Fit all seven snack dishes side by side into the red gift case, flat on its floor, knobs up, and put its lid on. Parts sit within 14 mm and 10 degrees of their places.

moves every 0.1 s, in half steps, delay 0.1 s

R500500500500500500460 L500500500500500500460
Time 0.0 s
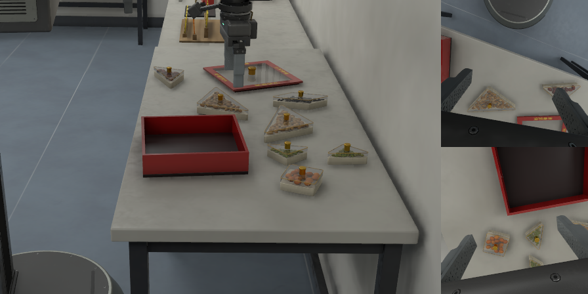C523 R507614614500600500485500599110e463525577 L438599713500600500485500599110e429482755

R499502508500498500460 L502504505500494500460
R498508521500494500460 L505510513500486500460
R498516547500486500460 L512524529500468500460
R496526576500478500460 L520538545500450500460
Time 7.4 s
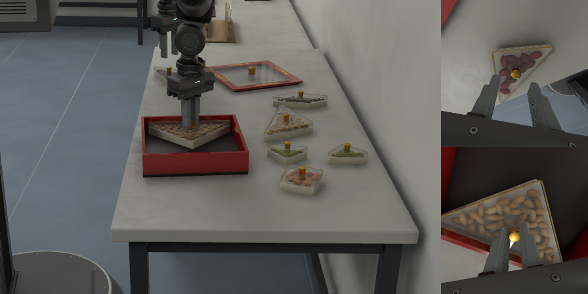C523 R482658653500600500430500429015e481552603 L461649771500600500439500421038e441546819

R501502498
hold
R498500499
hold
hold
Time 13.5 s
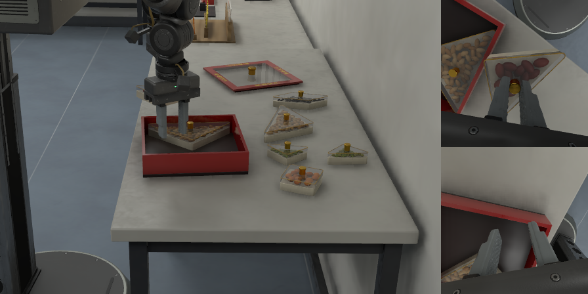C523 R474644601500600500414500448038e450544554 L465641671500600500463500593015e485539719

L499500497 B529498424
B530498422
B529498423
B528498426
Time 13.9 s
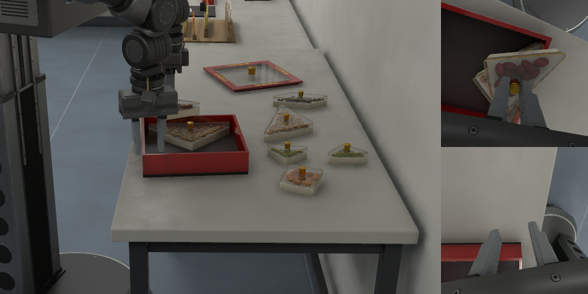C523 R463644578500600500405500470038e429544538 L470641648500600500485500599015e501539690

B526498431
B524498437
L499498502 B521499445
B518499454
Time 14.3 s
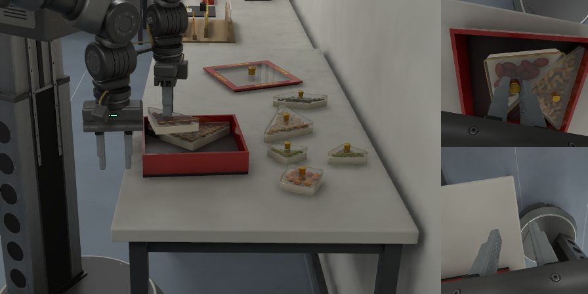C523 R448644560500600500400500491038e406544528 L470641627500600500507500600015e509539662

B514499463
L501498503 B510499474
R501498503 L500498504 B506499485
R503498503
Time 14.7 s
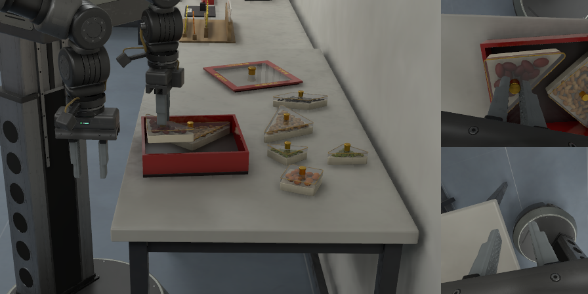C523 R439644551500600500400500502038e393544525 L469641615500600500518500598015e511539645

hold
hold
R500500500500498500500
hold
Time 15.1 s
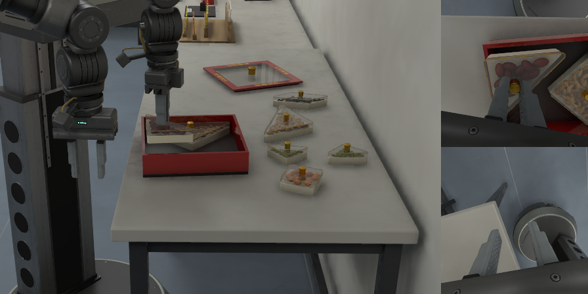C523 R439644551500600500400500503038e393544525 L469641615500600500519500598015e511539644

hold
hold
hold
L500506500
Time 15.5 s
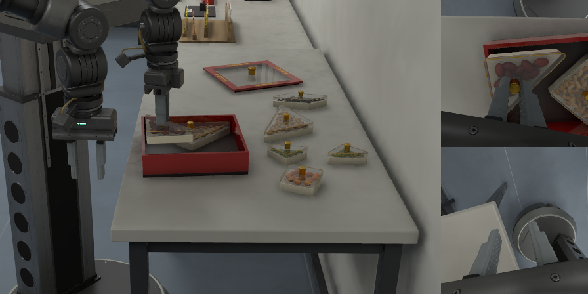C523 R439644551500600500400500502038e393544525 L468641615500600500519500598015e511539644

L500512500
L502516501500502500500
L503516499
hold
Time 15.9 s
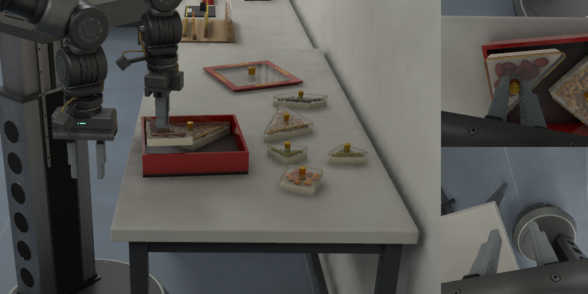C523 R439644551500600500400500502038e393544525 L469643615500600500520500598015e511541644

L500504500
hold
hold
L500504500
L500510500
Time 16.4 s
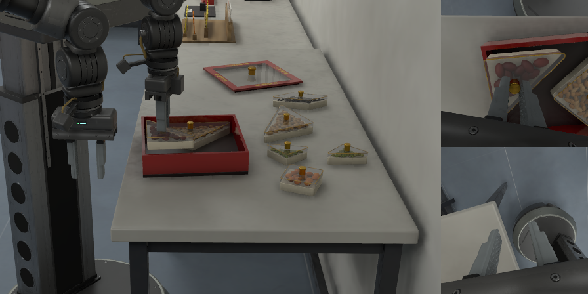C523 R439644551500600500400500502038e393544525 L469645615500600500520500598015e511542644

L499520502
L499526502
L499534502
L500536500
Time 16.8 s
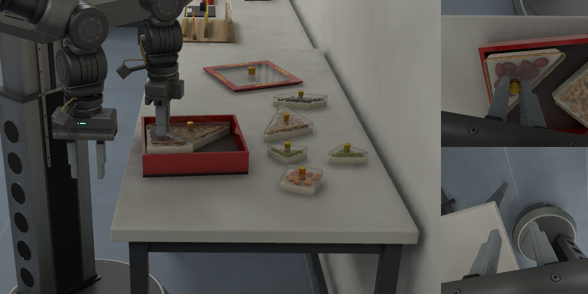C523 R439644551500600500400500502038e393544525 L469648615500600500520500598015e511545643

L499534497e501542498
L495530496e504548500
L496524494e503540499
L498518495e498524495
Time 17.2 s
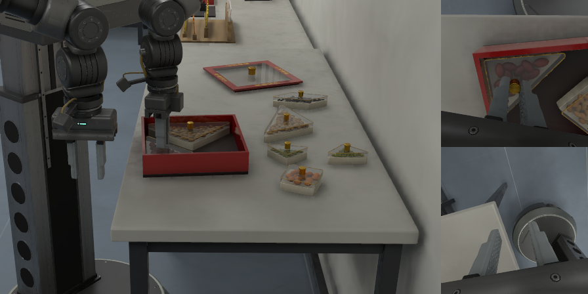C523 R439644551500600500400500502038e393545525 L468655614500600500520500598015e511553643

L498514499e497514497
L498508499e497506497
hold
hold
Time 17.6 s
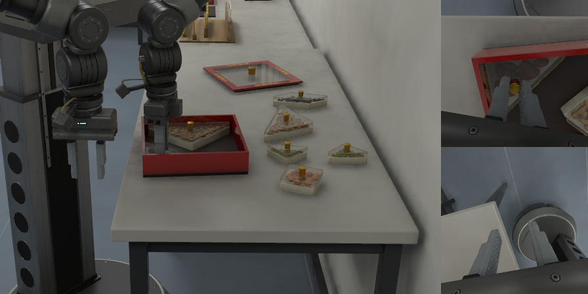C523 R439644551500600500400500502038e393544525 L468658614500600500520500598015e511556642

hold
L500502500500500500523
hold
hold
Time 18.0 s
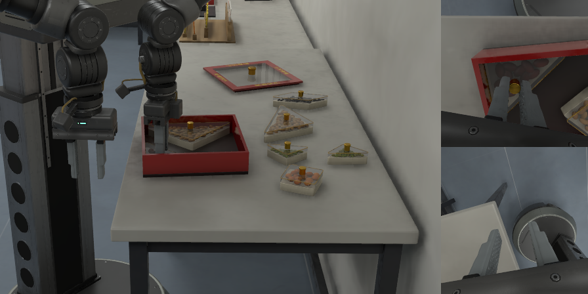C523 R439644551500600500400500502038e393544525 L468658614500600500520500598017e511556642

hold
hold
hold
L499496502
L499480502
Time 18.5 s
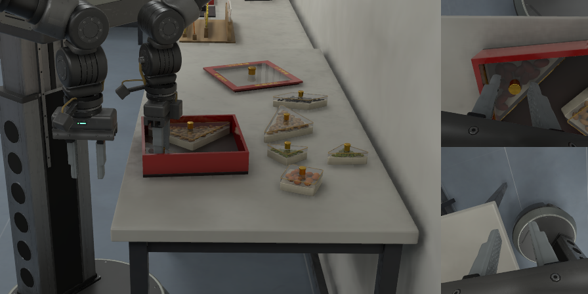C523 R439644551500600500400500502038e393544525 L468658614500600500520500598038e511557642

L501462503
L509450510500496500500
L519446521500490500500
L539464547500480500500
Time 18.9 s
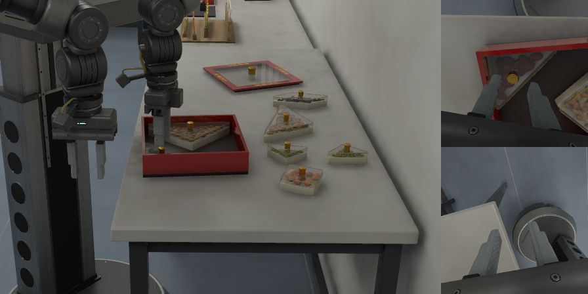C523 R439644551500600500400500502038e393544525 L469651615500600500518500598038e512552643

L557484567500472500500
L571498586500466500500
L579500591500462500500
L581500597502460501500
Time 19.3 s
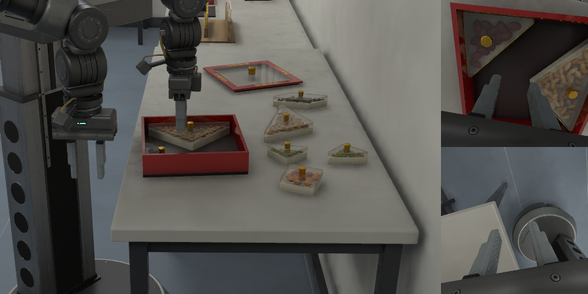C523 R439644551500600500400500502038e393544525 L480647629500600500499500600038e524548653

L579500596502460501500e574496598
L579500598500460500500e567490604
L579500596500460500500
L579500596500460500500
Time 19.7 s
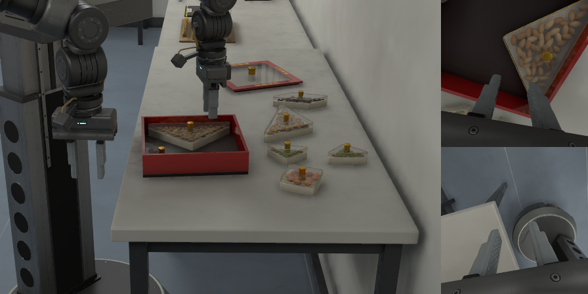C523 R439644551500600500400500502038e393544525 L496647648500600500471500596038e539547673

L579502596502460501500
L579500596502460501500
L579500596501460498500
L577500595501460498500e518492640
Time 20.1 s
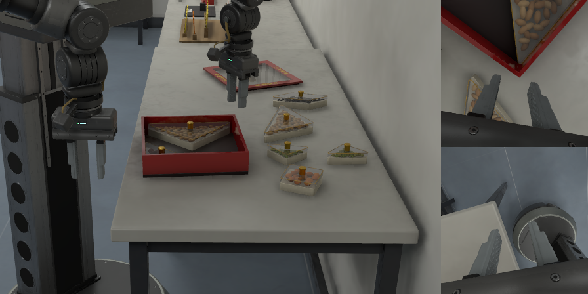C523 R439644551500600500400500502038e393544525 L513648667499600500445500584038e550547700

L579500596501460498500e508496648
L582498595500460500500e495514654
L579500596500460500500e484522654
L579500596500460500500e474512636
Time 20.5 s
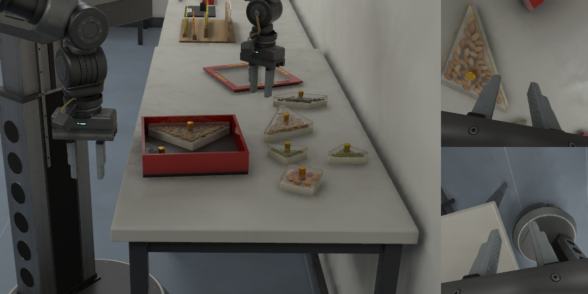C523 R439644551500600500400500502038e393544525 L528647686500600500424500565038e552548730

L579500596502460501500
L578498593501460498500
L577502595501460498500
L575504590501464498500
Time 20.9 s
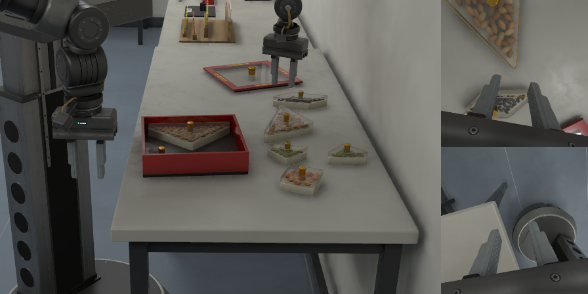C523 R439644551500600500400500502038e393544525 L544647705500600500409500541038e545550757

L567504580500468500500
L550504558500474500500
L532504537500482500500
L516504518
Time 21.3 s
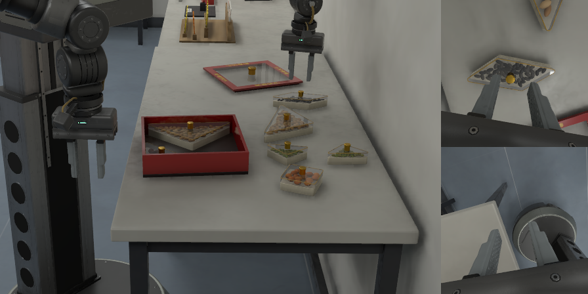C523 R439644551500600500400500502038e393544525 L556648720499600499402500522038e538552771

hold
hold
hold
L497518501
L497538501
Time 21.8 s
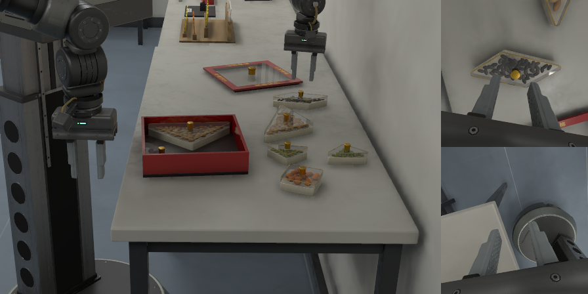C523 R439644551500600500400500502038e393544525 L558649721500600499402500520038e537553772

L497550501
L498548499
L497538501
L497524501501500498500
